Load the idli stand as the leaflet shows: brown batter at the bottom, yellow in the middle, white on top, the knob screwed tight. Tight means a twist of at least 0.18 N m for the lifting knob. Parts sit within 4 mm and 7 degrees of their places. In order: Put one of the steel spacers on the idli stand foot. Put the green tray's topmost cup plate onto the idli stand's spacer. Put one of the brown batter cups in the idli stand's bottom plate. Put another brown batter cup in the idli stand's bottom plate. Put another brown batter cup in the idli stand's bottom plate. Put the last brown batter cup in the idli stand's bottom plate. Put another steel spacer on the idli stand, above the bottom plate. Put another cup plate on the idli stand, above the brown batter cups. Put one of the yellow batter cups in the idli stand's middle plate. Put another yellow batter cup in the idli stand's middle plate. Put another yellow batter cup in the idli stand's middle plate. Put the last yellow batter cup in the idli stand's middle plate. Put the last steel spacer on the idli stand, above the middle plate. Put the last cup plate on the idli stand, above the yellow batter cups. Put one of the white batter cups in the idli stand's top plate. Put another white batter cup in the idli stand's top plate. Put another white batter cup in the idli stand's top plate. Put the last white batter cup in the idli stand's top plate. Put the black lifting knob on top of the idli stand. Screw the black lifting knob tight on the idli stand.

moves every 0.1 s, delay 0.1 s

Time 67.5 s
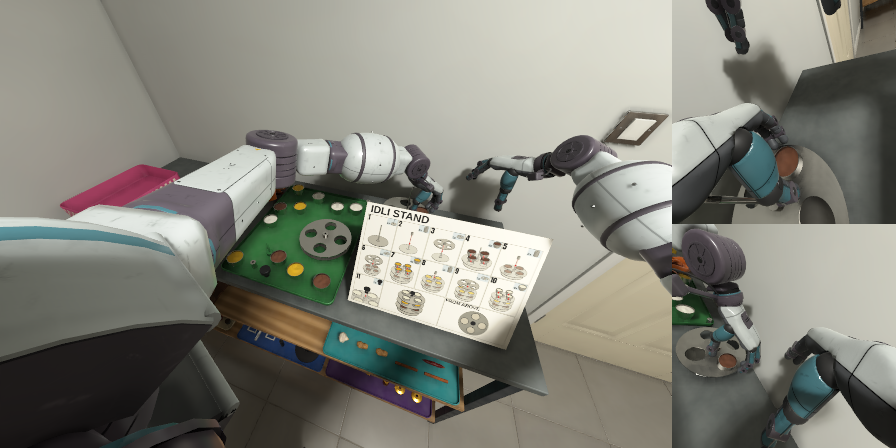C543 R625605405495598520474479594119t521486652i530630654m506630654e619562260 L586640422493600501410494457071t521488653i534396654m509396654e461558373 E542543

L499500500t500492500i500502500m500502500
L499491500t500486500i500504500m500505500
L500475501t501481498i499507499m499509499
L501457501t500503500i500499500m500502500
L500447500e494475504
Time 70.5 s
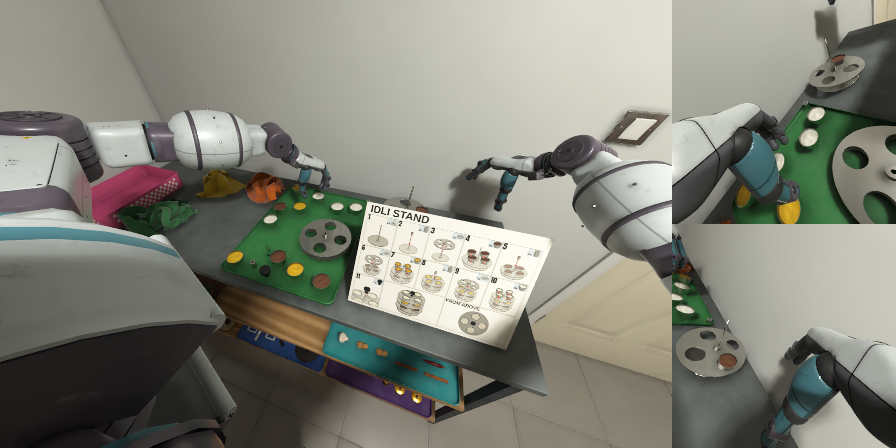C543 R625605405495598520474479594119t521486652i530630654m506630654e619562260 L475622430499600500425499434066t522485653i534399654m509399654e371539345 E542543

L444513504500497499500
L446513504500497499500
L449513504500497500500e482496481
L456513503499497500500e486498484
L464514502e490500488
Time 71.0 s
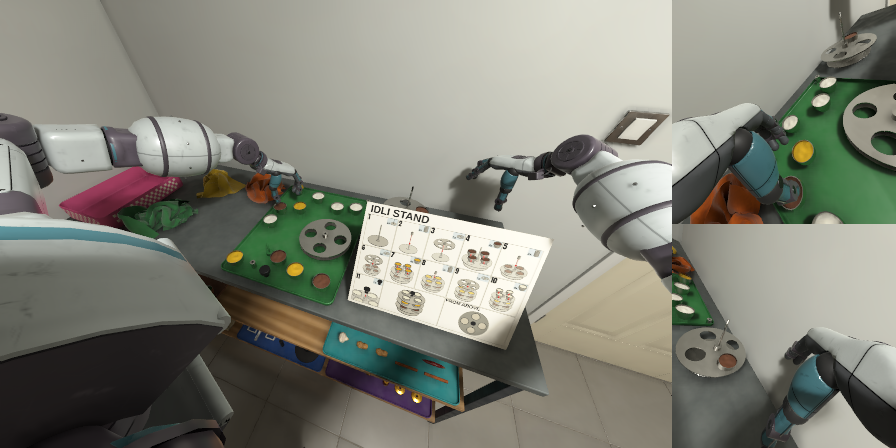C543 R625605405495598520474479594119t521486652i530630654m506630654e619562260 L449628432499600500429500430066t521485653i534399654m509399654e360535334 E542543

L474514502500498500500
L486517501
L494513501
hold
hold
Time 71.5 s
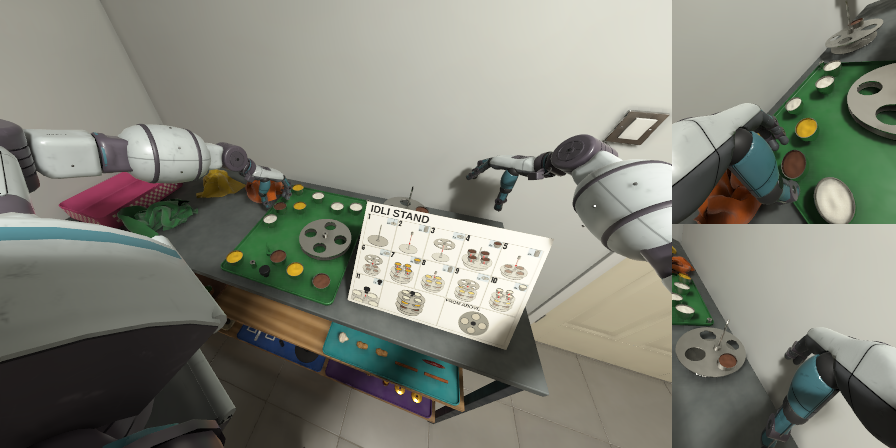C543 R625605405495598520474479594119t521486652i530630654m506630654e619562260 L439635433500600500430500428066t521485653i534399654m509399654e358535331 E542543

hold
hold
hold
hold
L503509500
L505516499
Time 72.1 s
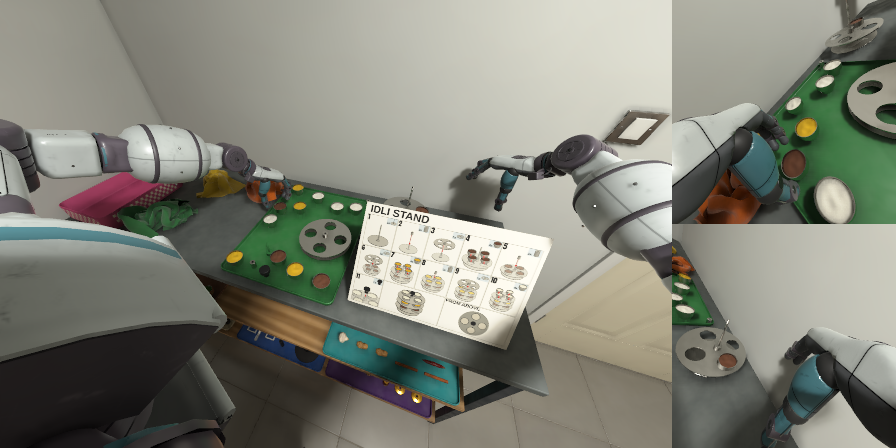C543 R625605405495598520474479594119t521486652i530630654m506630654e619562260 L439635433500600500430500428066t521485653i534399654m509399654e358535331 E542543

L505519499
L502515500
L500509500
hold
L500500500
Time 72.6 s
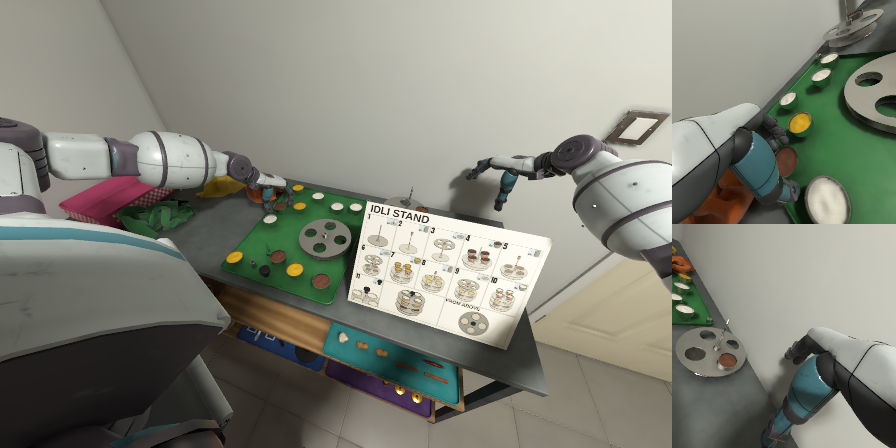C543 R625605405495598520474479594119t521486652i530630654m506630654e619562260 L441642432500600500430500428066t521485653i534399654m509399654e360536334 E542543

hold
hold
hold
Lt500496500i500504500m500503500
Lt500493500i500507500m500507500
Lt500490500i500510500m500510500
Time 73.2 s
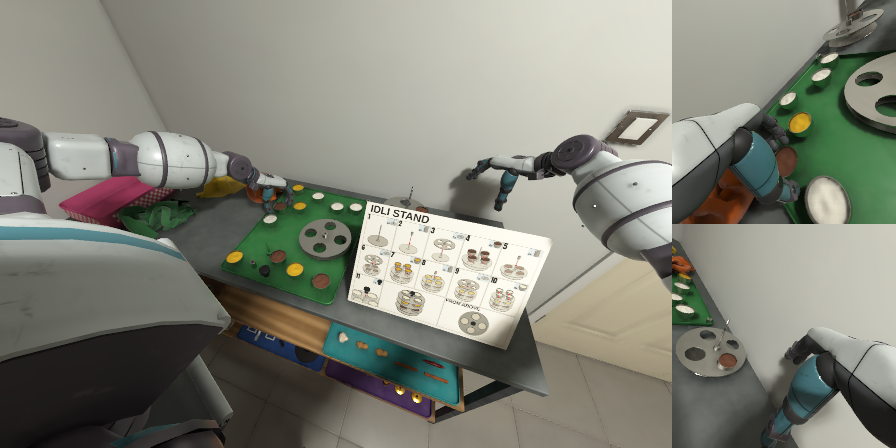C543 R625605405495598520474479594119t521486652i530630654m506630654e619562260 L441642432500600500430500428062t522484653i534401654m509400654e360536334 E542543

Lt500495500i500506500m500506500
Lt500496500i500502500m500501500
Lt500491498i499503499m500502499
Lt501484497i499507499m499505498
Li499508499m499506499
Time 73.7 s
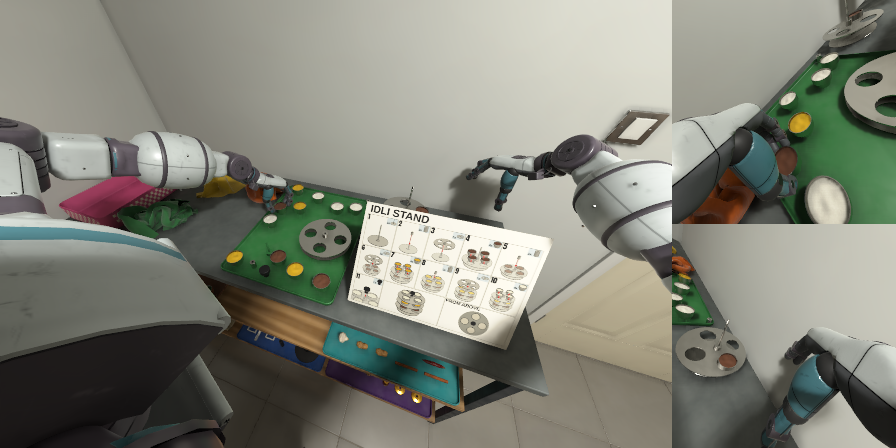C543 R625605405495598520474479594119t521486652i530630654m506630654e619562260 L441642432500600500430500428048t521475653i533407654m509407654e360536334 E542543

L500495500t501485498i499510499m500508499
L500485500t501485498i499511499
L506475500t501484497m500508498
L515470499
L529474498500499500500
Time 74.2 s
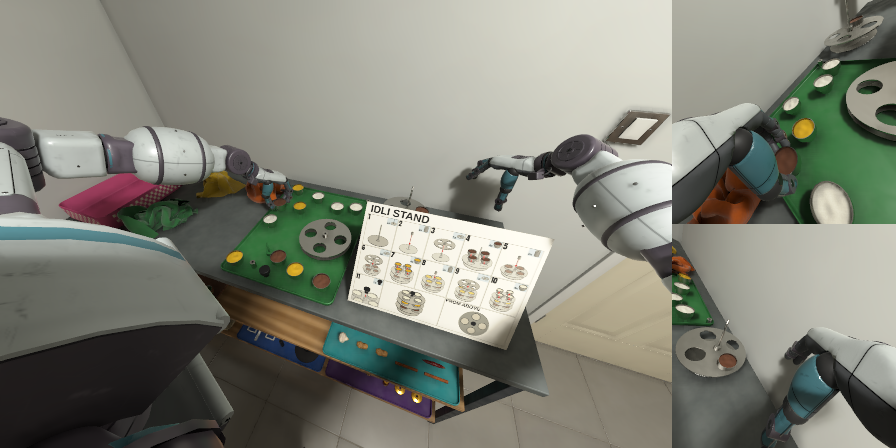C543 R625605405495598520474479594119t521486652i530630654m506630654e619562260 L442635432500600500430500428046t521475653i533408655m509409654e359536332 E542543

L542483498499498500500
L553492498499497500500
L557497499500497500500
L558499498500496500500
L558499497500496500500
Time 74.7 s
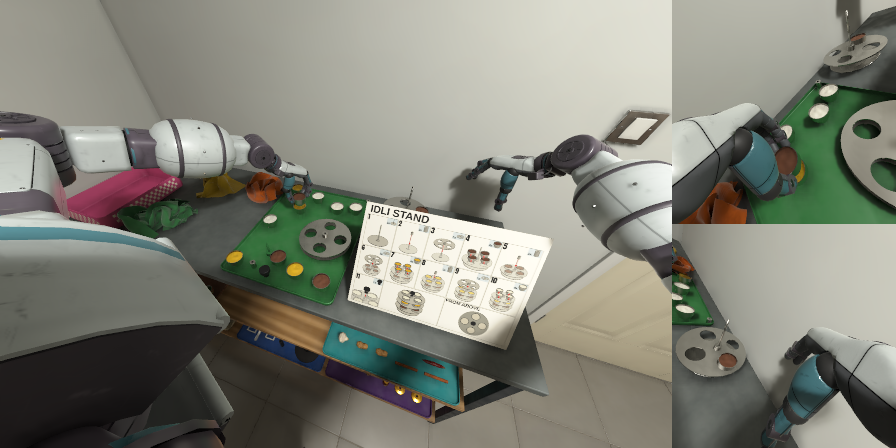C543 R625605405495598520474479594119t521486652i530630654m506630654e619562260 L465629431500600500433500426046t521475653i533408655m509409654e365537339 E542543

L558499497500496500500
L558499497501496500500e531507526
L558498498501496500500
L559498498501496500500
L558500497500496500500
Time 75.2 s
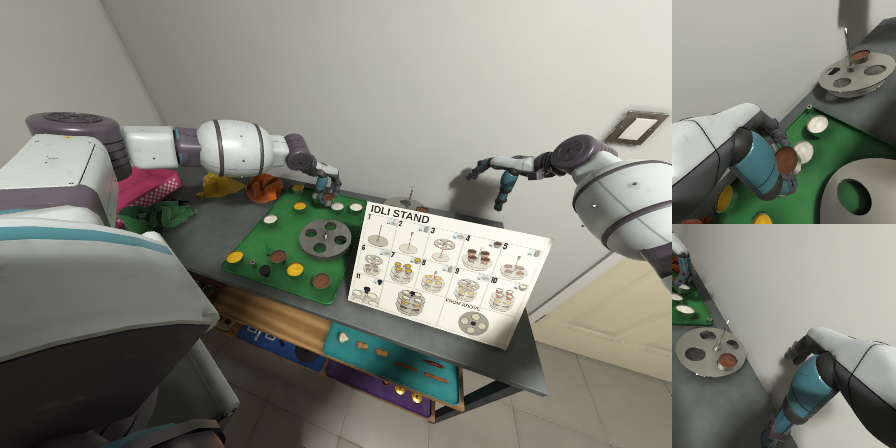C543 R625605405495598520474479594119t521486652i530630654m506630654e619562260 L494628430500600500439500421046t521475653i533408655m509409654e380542352 E542543

L558499497500496500500
L558498498500496500500
L558499497501496500500
L558499497501496500500e548506521
L557499498501496500500
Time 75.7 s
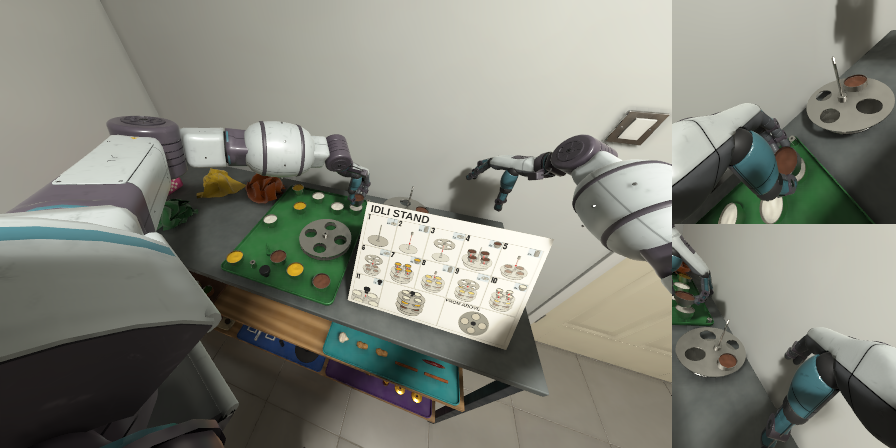C543 R625605405495598520474479594119t521486652i530630654m506630654e619562260 L523628429500600500445500416046t521475653i533408655m509409654e401547364 E542543

L556499498501496500500
L552500497500497500500
L546500498500498500500
L539501499501498500500
L530504498e528504505
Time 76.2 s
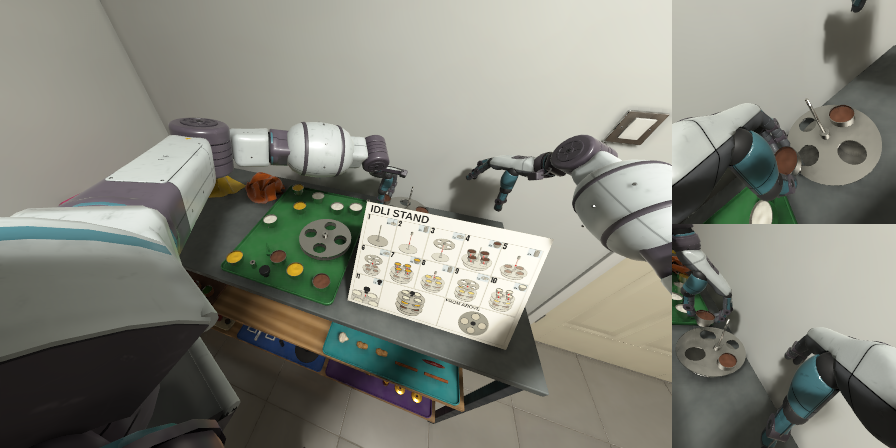C543 R625605405495598520474479594119t521486652i530630654m506630654e619562260 L549628428500600499450499414046t521475653i533408655m509409654e424551372 E542543

L519508498e519503503
L510507500e511501502
hold
L501500500
hold
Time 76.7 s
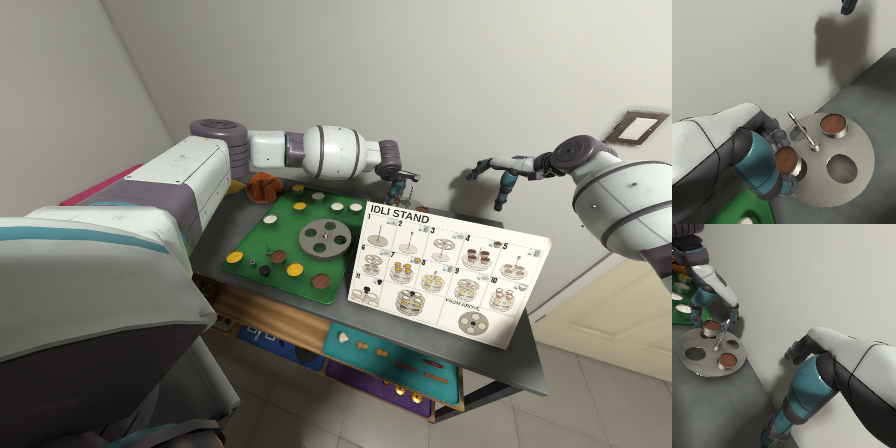C543 R625605405495598520474479594119t521486652i530630654m506630654e619562260 L556631427499600500450500413046t521475653i533408655m509409654e434552373 E542543

hold
hold
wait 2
L500506499
L500511497
L500515497
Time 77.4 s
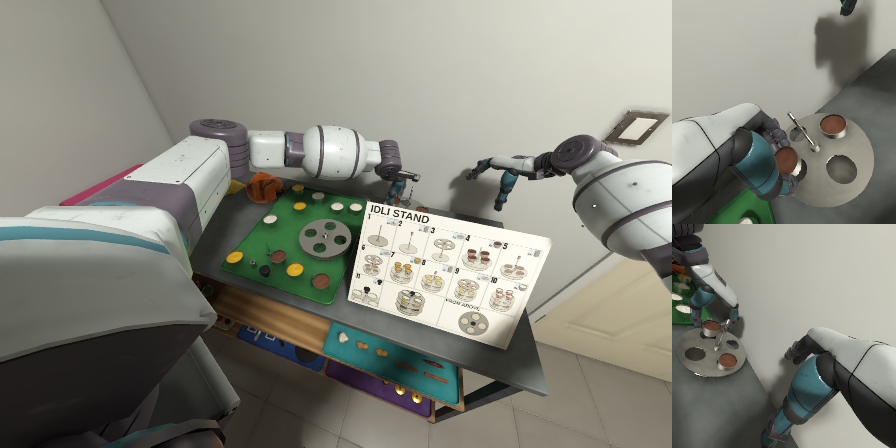C543 R625605405495598520474479594119t521486652i530630654m506630654e619562260 L556631427500600500450500413046t521475653i533408655m509409654e434552373 E542543

L501514499
L501514500
L500512499
L499508500
L499503500500499500500
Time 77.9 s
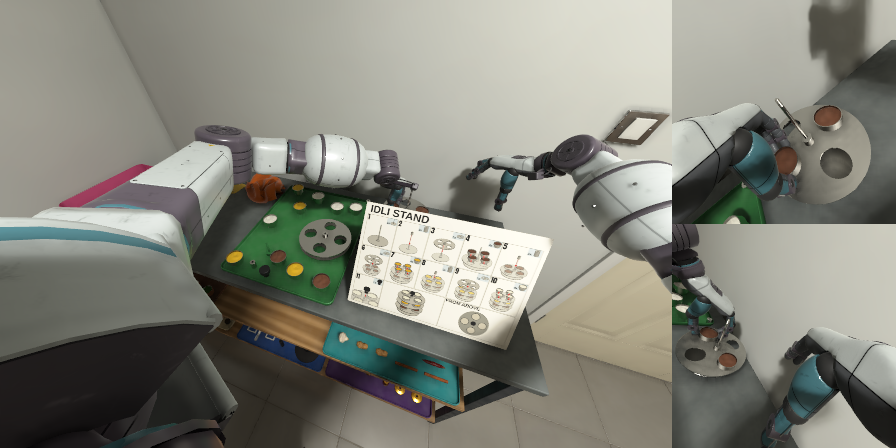C543 R625605405495598520474479594119t521486652i530630654m506630654e619562260 L557638426500600500450500413046t521475653i533408655m509409654e434556373 E542543

L500501500
hold
hold
L500500501t501492499i499505499m500503499
Lt501500500i500499500m500501500
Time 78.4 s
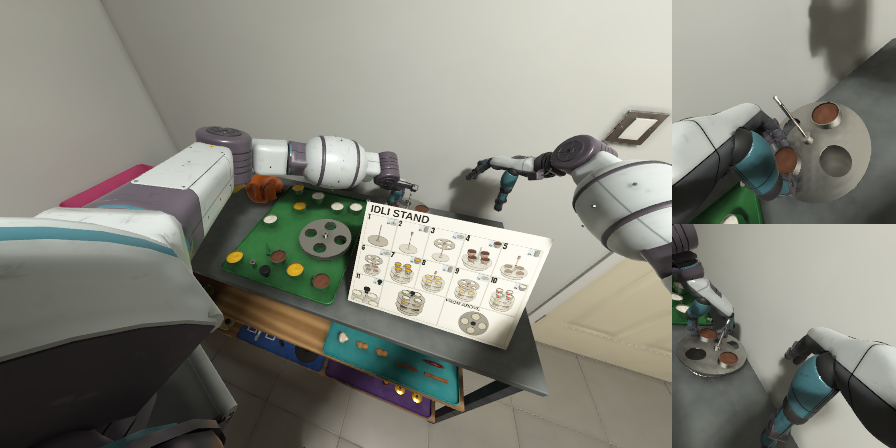C543 R625605405495598520474479594119t521486652i530630654m506630654e619562260 L557639426500600500451500413046t521475653i534408655m509409654e435556373 E542543

L500499500t500501500m500499500
L500498500i500499500
Lt499500500i500499500m500499500
L499496500t500501500i500498500m500499500
L496483499t500504500i500494500m500495500
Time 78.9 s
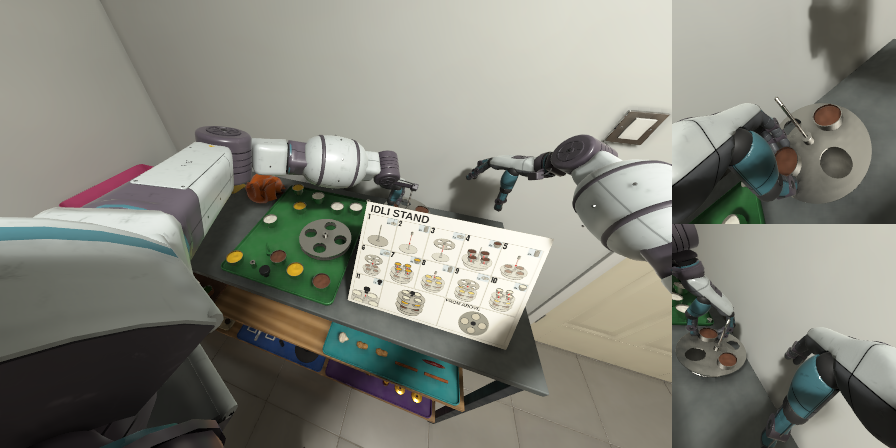C543 R625605405495598520474479594119t521486652i530630654m506630654e619562260 L556638426500600500451500413050t521478653i534406655m509407654e435556373 E542543

L490469497500501500500t500509500i500492500m500491500e485484500
L476468490500504500500t500507500e469481497
L460477484499508500500i500497500m500496500e452484491
L448489481499510500500e443489486
L445495481499512500500e441490482
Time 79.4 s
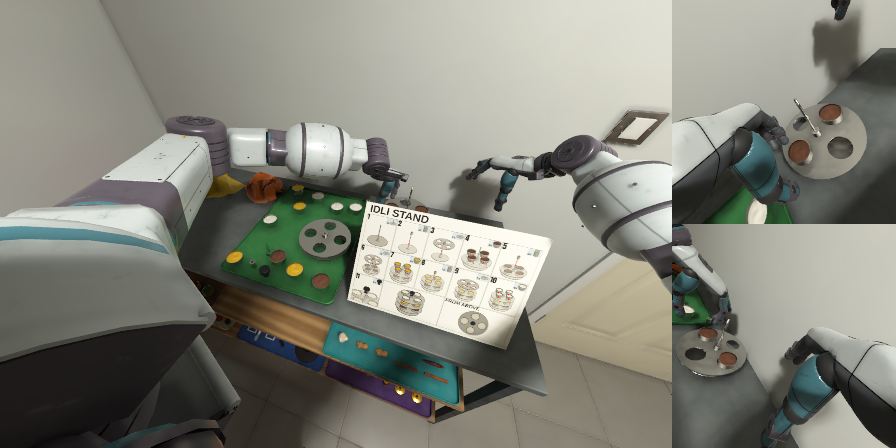C543 R625605405494598520474479594119t521486652i530630654m506630654e619562260 L545627422500600500445500417066t521485653i534399655m509399654e423550372 E542543

L444502480499513500500e441491479
L445503480499514500500e444491477
L445503479499514500500e445490474
L446503478499514500500
L446503477499515500500
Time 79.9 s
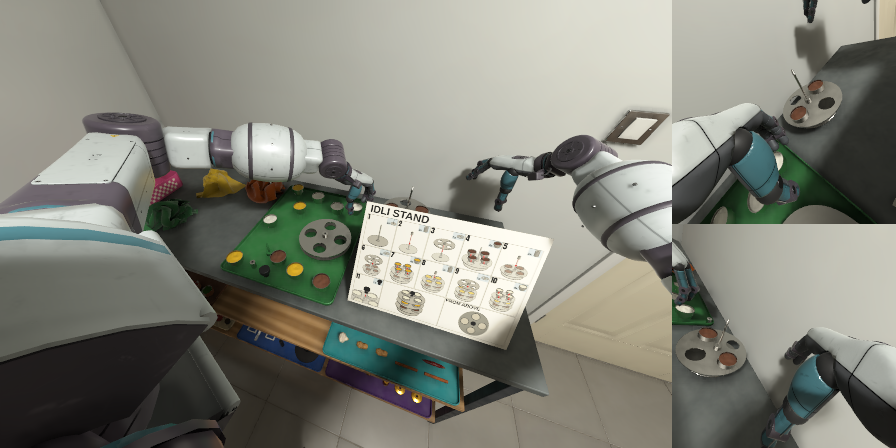C543 R625605405495598520474479594119t521486652i530630654m506630654e619562260 L518627412500600501428501431066t521485653i534399655m509399654e394545361 E542543

L446504475499515500500
L448503473499515500500
L449503471499515500500
L451503469499515501500
L452503467499515501500
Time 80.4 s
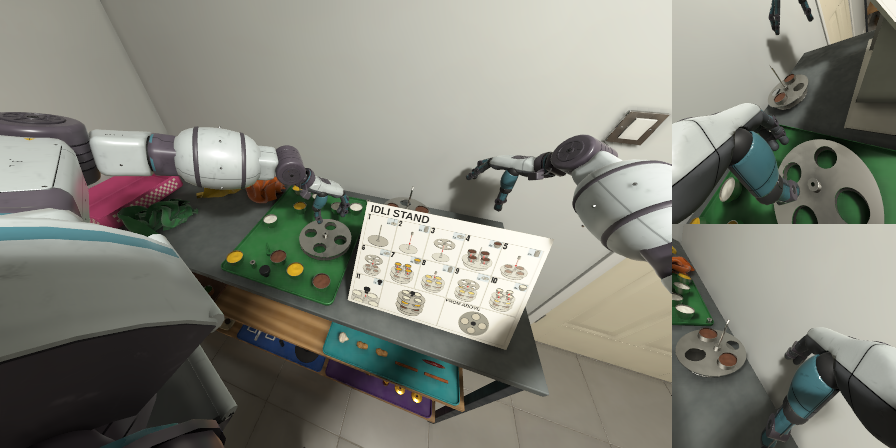C543 R625605405495598520474479594119t521486652i530630654m506630654e619562260 L492628399500600501412501452066t521485653i534399655m509399654e371540345 E542543

L453503465498515500500
L453503464498515500500e467488461
L454504464499514500500e469489460
L455504464499513500500e472490460
L457505466499512500500e476491462
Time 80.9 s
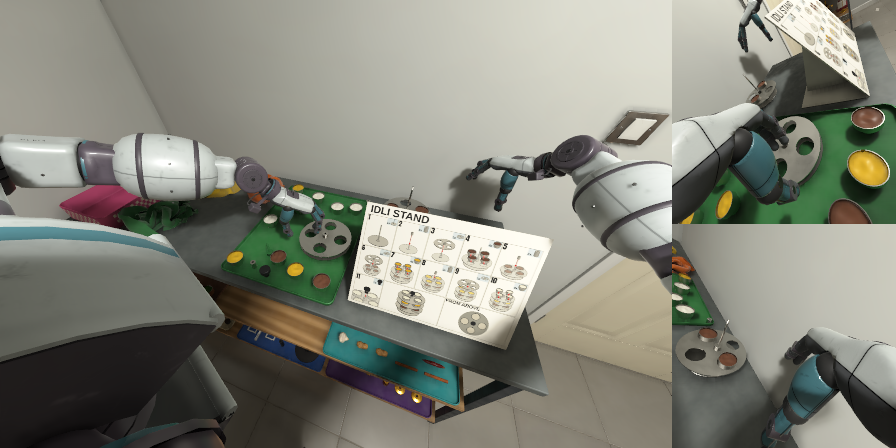C543 R625605405494598520474479594119t521486652i530630654m506630654e619562260 L471629383500600501404500473066t521485653i534399655m509399654e354534326 E542543

L461506468499510501500e480493465
L467507473499508501500
L473508478498506500500
L482512486498504500500
L490513493
